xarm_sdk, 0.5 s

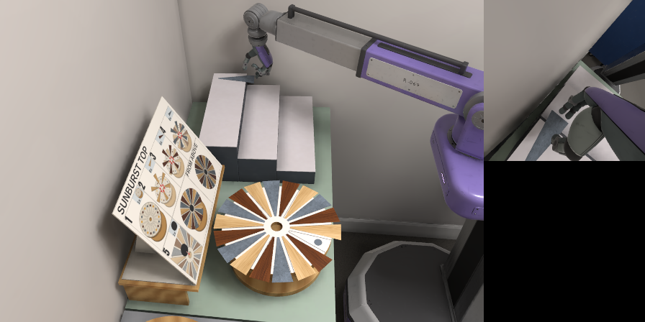R 721 -406 197, 57 -3 -82, -82 -9 -57, 38, tips 15 21 122, 24 75 123, 6 74 122, -8 32 78, -18 32 71. Base. Camera 544 1002 1109, 12 -71 -69, -99 -12 -4
arm.set_servo_cartesian([720.9, -405.5, 197.2, -145.5, -4.1, -86.7])
arm.set_gripper_position(351)
arm.move_thumb(14.8, 21.1, 121.5)
arm.move_index(24.2, 74.7, 122.8)
arm.move_middle(6.0, 74.4, 122.3)
arm.move_ring(-8.3, 31.7, 78.3)
arm.move_little(-18.2, 32.1, 70.5)
base.move(0.0, 0.0, 0.0)

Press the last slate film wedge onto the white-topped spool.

arm.set_servo_cartesian([721.5, -407.3, 189.6, -147.2, -4.4, -86.6])
arm.set_gripper_position(364)
arm.move_thumb(14.9, 20.4, 121.6)
arm.move_index(24.2, 75.1, 122.8)
arm.move_middle(5.9, 74.8, 122.2)
arm.move_ring(-8.3, 31.6, 78.0)
arm.move_little(-17.9, 31.9, 70.4)
